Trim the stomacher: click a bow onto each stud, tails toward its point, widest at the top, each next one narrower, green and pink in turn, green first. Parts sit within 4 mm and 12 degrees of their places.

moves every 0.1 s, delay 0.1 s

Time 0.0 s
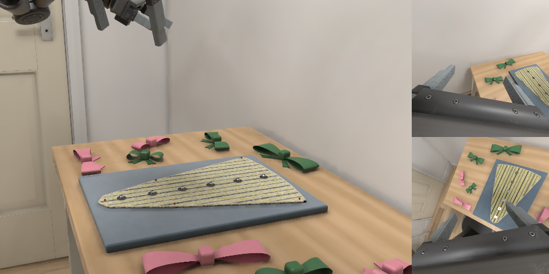C517 R471518448511588546585515449110e485426367 L477523554586551497493507400110e376509596

hold
B500500494
B500500480
R500500499e496495501 L501500499 B500500464
Re494492502 B500500459
B500500469
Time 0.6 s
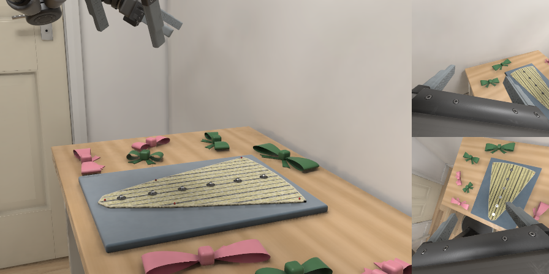C517 R472518442515588545581515444110e480426361 L485523546586551491486507401110e385510596

hold
Re506508497 L498500502
hold
R500500501
hold
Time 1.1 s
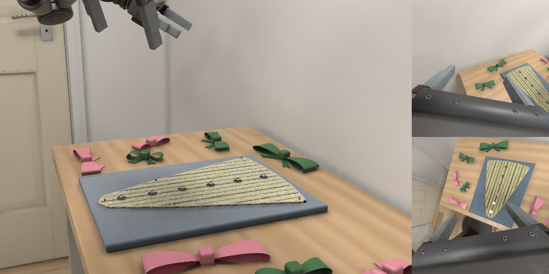C517 R472518438516588544579515441110e476426355 L489523542585551488482507402110e393509595

hold
hold
L500500501
hold
hold
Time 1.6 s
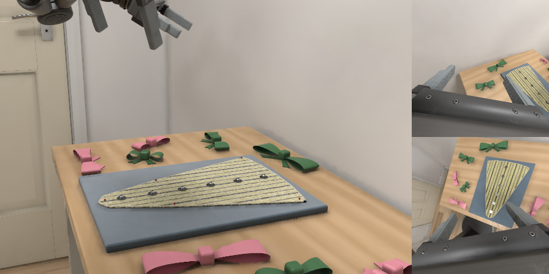C517 R472518438516588544579515441110e476426355 L489523542585551488482507402110e393509595

L506509489497503503460
L512518479493506507460
L517527468491509510460
L519530462490510511460
L519531457490511512460
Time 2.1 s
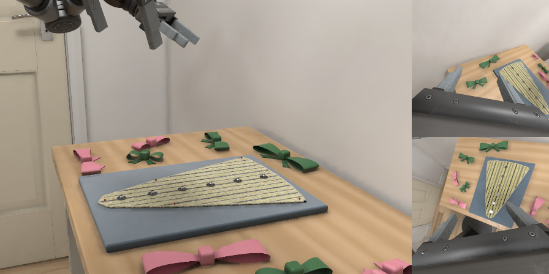C517 R472518438516588544579515441110e476426355 L495533531577558473472493404066e403517589

L518530455491512512500
L516530454492512511500
L515530453493513511500
L513529453494513511500
L513528453495513511500e535505474
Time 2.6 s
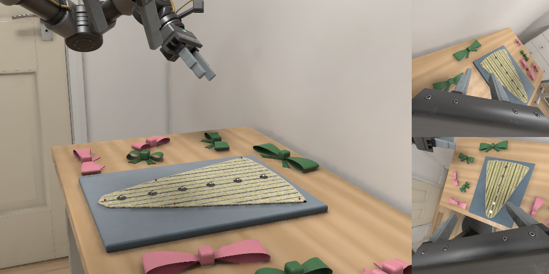C517 R472518438516588544579515441110e476426355 L503547509557566451456474414040e418526579

L512528453497514510500e535500473
L512526455498515510500e538497469
L512517457501515510500e543486468
L514507462504515508500e547470471
L519503473507516506500e548458471
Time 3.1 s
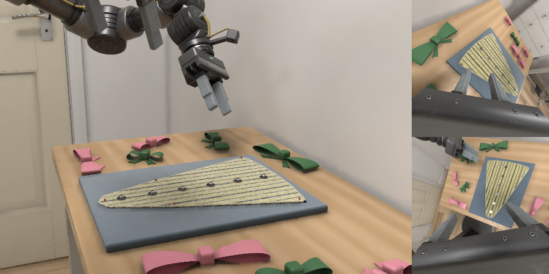C517 R472518438516588544579515441110e477426355 L511559484527573437440462430040e443521561

L524504485510515504500e544452470
L530507500513514500500e539451469
L535510512515512497500e532456467
L539515522515510495500
L541519526515509493500
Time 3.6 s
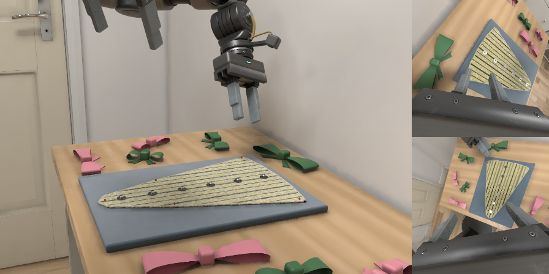C517 R472518438516588544579515441110e476426355 L525563484513584448426473438040e460503548

L540525528515508492500
L538529526514507492500
L531528521511506493500
L522523515508504494500
L513514508505502495500
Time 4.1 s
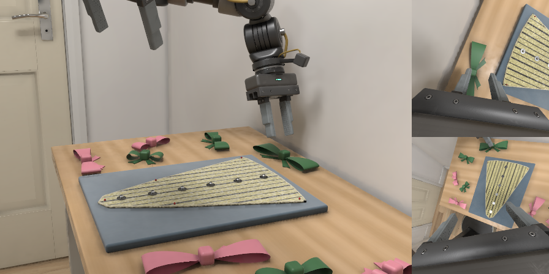C517 R472518437516588544579515441110e476426355 L544576497518592466416497446040e471496517

L505507503
hold
hold
hold
L500501499
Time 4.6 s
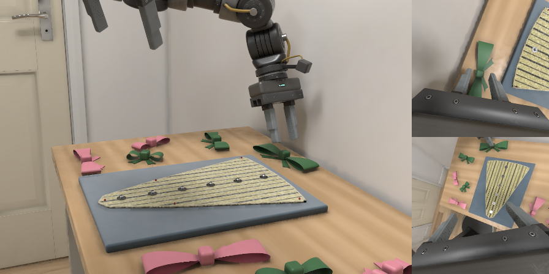C517 R472518438516588544579515441110e477426355 L545578498520593468416500446040e471497516

hold
hold
L499512500
L499522499501500501500
L499521498
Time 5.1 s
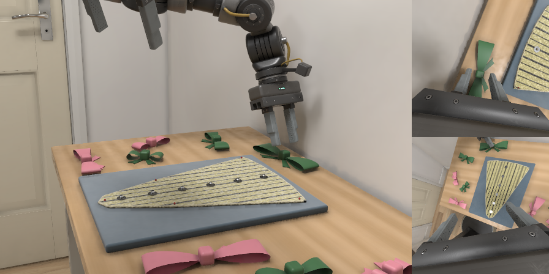C517 R472518438516588544579515441110e477426355 L545581498520593468416500446040e470498515

L501513498500500500472
L500507500
L500504501
hold
hold
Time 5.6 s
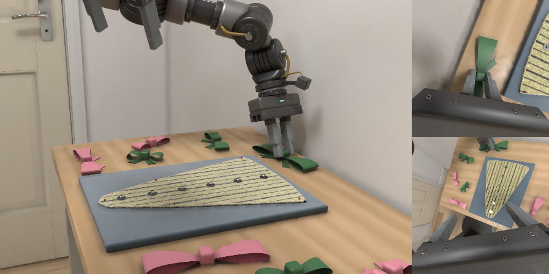C517 R472518438516588544579515441110e476426355 L545586497520593468416500446021e470503511

hold
L500500500
L500493500e501493508
L500484500e501485518
L500472500e503477525
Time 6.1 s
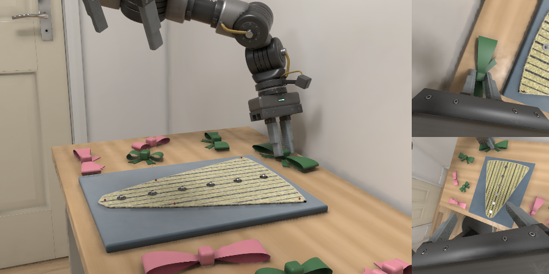C517 R472518438516588544579515441110e476426355 L545585497520593469416500446021e470502512

L499468500e502476523
L500476500e501483513
hold
hold
hold
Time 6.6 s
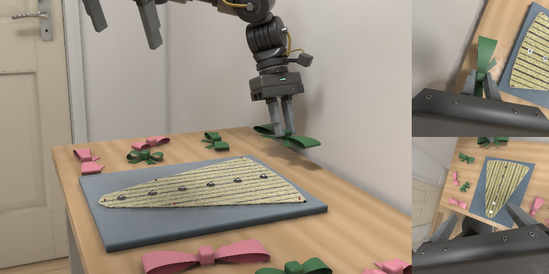C517 R472518438516588544579515441110e477426355 L545575497520593469416500446021e470493520

hold
L494495488500502500500
L488489475500504500500
L484487463501506501500
L481490456500506501500
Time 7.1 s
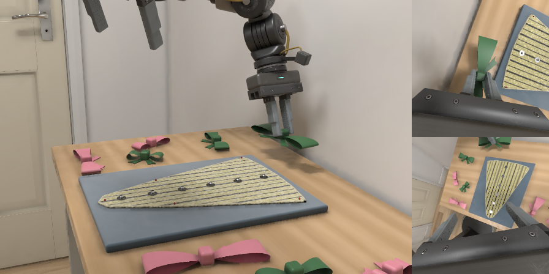C517 R472518438516588544579515441110e477426355 L542572491519593468414500449021e470492523

L480495452500506501500
L479499452500506500500
L480506453500506501500
L481512456500505501500
L487512469500504501500
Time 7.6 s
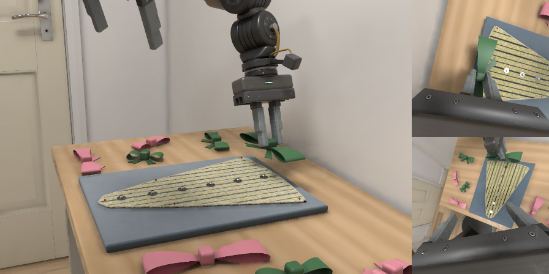C517 R472518438516588544579515441110e477426355 L532572467514593467409499459021e471492520

L492510483500503500500
L497506494
L499503499
hold
hold
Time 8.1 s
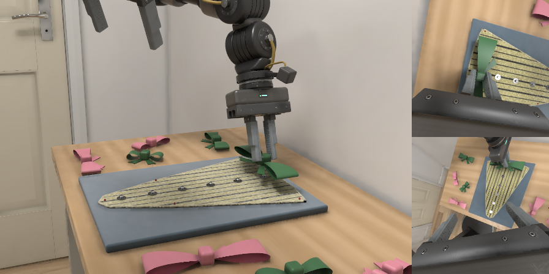C517 R472518438516588544579515441110e477426355 L530576460513593467408499462021e471495515

hold
L500506500500501500500
L501512500
L501514499
L500512499
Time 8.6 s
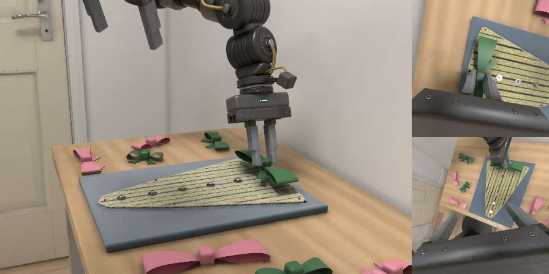C517 R472518438516588544579515441110e477426355 L530579460512593467407499462021e471497513

L499510499
L500508500
hold
L500505500
hold
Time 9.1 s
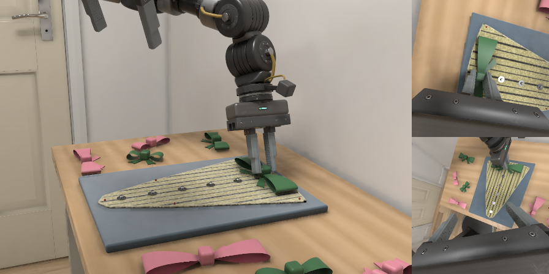C517 R471518438516588544579515441110e477426355 L530582460513593466407499462021e470498513

hold
hold
L500502500
L500500501
L500499501
hold
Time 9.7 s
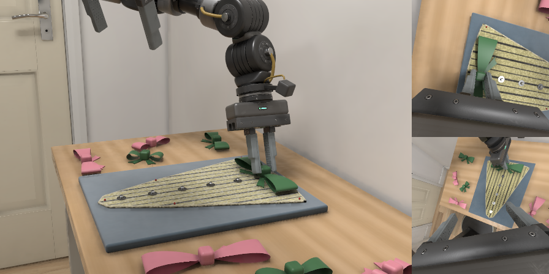C517 R472518438516588544579515441110e477426355 L530582460513593466407499462021e470498514

hold
L500500500
hold
hold
L500500500501500500519
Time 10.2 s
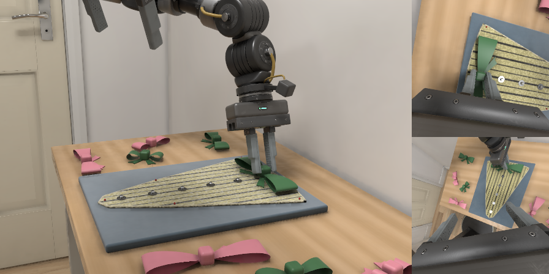C517 R472518438516588544579515441110e477426355 L530582460513593466407499462021e470498514

hold
hold
hold
hold
hold
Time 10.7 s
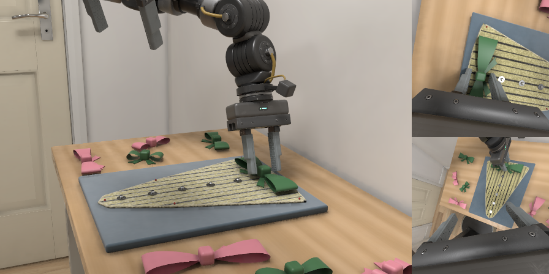C517 R472518438516588544579515441110e477426355 L530582460513593466407499462040e471498513

R496503507499496500460 L500492501
R488509518498490499460 L500478500
R481517530497485498460 L494469507500499500500
R476525539497482498460 L484469520500497499500
R474531542497481498461e516519561 L475473532501496497500
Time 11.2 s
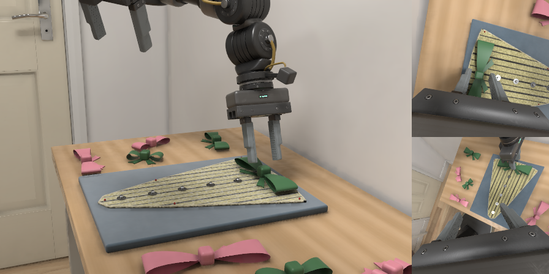C517 R467523446511589544587512453071e482429371 L528573461513594467408499461040e470492522

R475534541497481498500e514523561 L471476536501496497500
R475537538497481498500e512529560 L469478537501496497500
R477539536498482498500e510534556 L468479537502495498500
R478541534498482498500 L467482537502495498500
R478542533498481497500 L467483539502495498500
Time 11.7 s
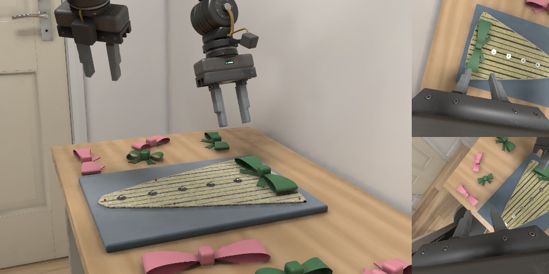C517 R455539464501591541598508481039e487441396 L515562478520593470411505455040e463489545

R479543532498481497500 L467486540502496498500
R480545532498481497500 L467487540503496498500
R481546529498481497500e493539540 L466488539503495498500
R482547527498481497500e493545534 L467490539503495498500e472483537
R485544523498483497500e496555523 L465493541503495499500e469483536
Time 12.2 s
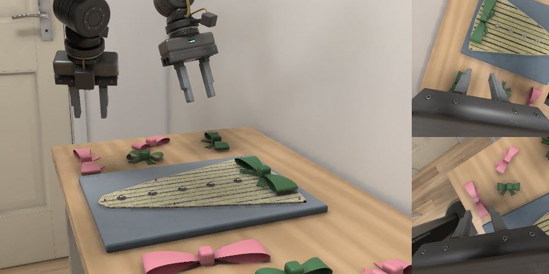C517 R444562481492593536599503515039e486462420 L498554497527593476415512448040e450485566

R489537517499485498500e498552513 L465496541503496499500e466488534
R493525510499489498500e497534508 L465501541503496499500
R498512504500494499500 L466507540503495499500
L470512535503495499500
R500501499500500500500 L477516526503496499500
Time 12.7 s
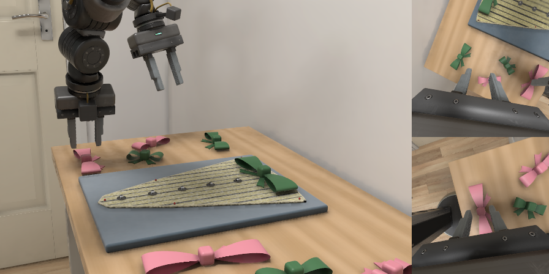C517 R439578489487594531593500538039e484482427 L478554520533593484421518441040e429481586

L486513516
L495507507501499500500
hold
L500500499
hold
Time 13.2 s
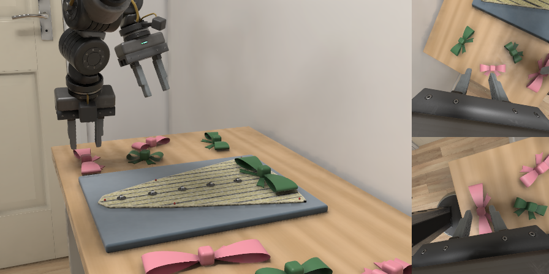C517 R439579488487594531593500537039e484482427 L473558526534593487423520439040e424484588

R500501500
R500509499500501500500e501515497
R499518497e502527494
R499519497e501525495
R500513499500500500473e500516497
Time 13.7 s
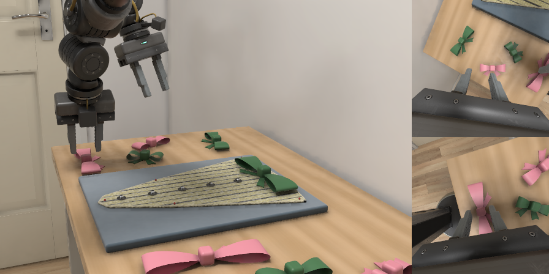C517 R439583488487594531593500537039e484490425 L473558526534593488423520439040e424484588

R500507500e499507500
R499504500
R500501500
hold
hold
